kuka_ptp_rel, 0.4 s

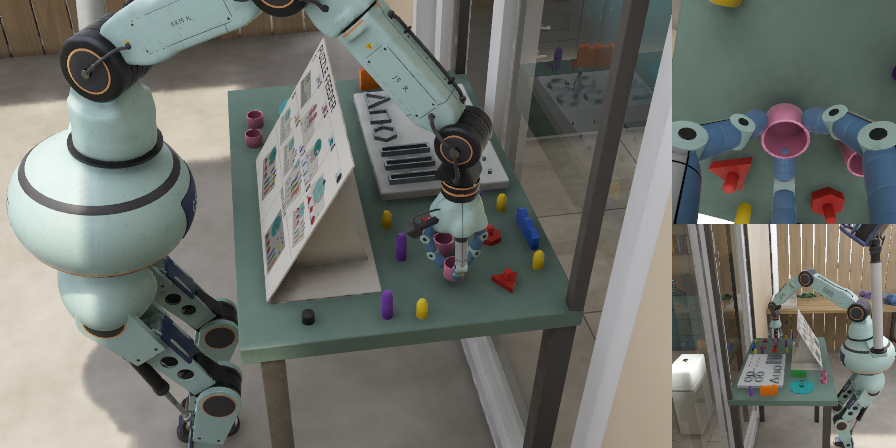R joints 27 50 79 5 45 -115, 514 -278 38, 0 0 -100, 9 100 0, 30, tips 0 -22 146, 21 12 146, -20 12 146. Torso joints 284. Base. Camera 219 -1295 978, 7 77 -63, 99 -12 -3

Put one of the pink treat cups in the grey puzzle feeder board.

PTP_REL {A1 -6.59, A2 -5.84, A3 3.75, A4 -0.95, A5 1.77, A6 16.71}
GRIP(15.0)
SET_thumb({thumb_x 0.0, thumb_y 1.0, thumb_z 0.5})
SET_index({index_x -1.9, index_y -0.3, index_z -0.3})
SET_middle({middle_x 1.2, middle_y -1.1, middle_z -0.4})
